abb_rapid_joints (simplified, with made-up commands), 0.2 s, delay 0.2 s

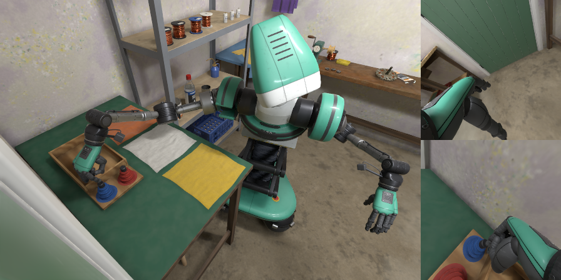R joints 87 58 -27 69 59 -85 0, 669 -505 881, 0 0 -100, 100 -9 0, 0, tips 21 44 81, 17 48 124, 6 44 75, -10 40 66, -22 38 60. L joints -27 19 63 138 68 -76 -20, 311 459 684, 0 0 -100, -100 0 0, 96, tips 15 12 123, 21 -106 124, 4 -106 125, -13 -107 122, -28 -104 102. Torso joints 76. Base. Camera 930 43 1488, -67 -29 -68, -39 92 -1
T_ROB_R: MoveAbsJ [87.1,57.7,-27.1,69.3,58.6,-84.6,0.2], v10, fine, tool0;
T_ROB_R: g_MoveTo 0.0;
T_ROB_R: Set_thumb [21.3,44.0,80.7];
T_ROB_R: Set_index [17.2,48.3,124.3];
T_ROB_R: Set_middle [6.1,43.9,74.5];
T_ROB_R: Set_ring [-9.7,40.2,66.0];
T_ROB_R: Set_little [-22.0,38.3,60.1];
T_ROB_L: MoveAbsJ [-27.4,19.2,63.1,137.5,68.1,-75.5,-19.7], v10, fine, tool0;
T_ROB_L: g_MoveTo 96.0;
T_ROB_L: Set_thumb [15.0,12.0,123.1];
T_ROB_L: Set_index [21.1,-105.6,124.2];
T_ROB_L: Set_middle [4.0,-106.2,125.3];
T_ROB_L: Set_ring [-12.6,-106.9,121.5];
T_ROB_L: Set_little [-28.2,-104.4,102.2];
Set_torso [76.1];
Set_base [0.0,0.0,0.0];

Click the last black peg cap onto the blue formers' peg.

T_ROB_R: MoveAbsJ [86.2,58.0,-26.9,69.7,58.9,-84.2,0.3], v20, fine, tool0;
T_ROB_R: Set_thumb [21.2,43.7,80.6];
T_ROB_R: Set_index [17.1,45.6,123.4];
T_ROB_R: Set_middle [6.2,43.9,74.4];
T_ROB_R: Set_ring [-9.8,40.2,65.8];
T_ROB_R: Set_little [-22.5,38.5,60.5];
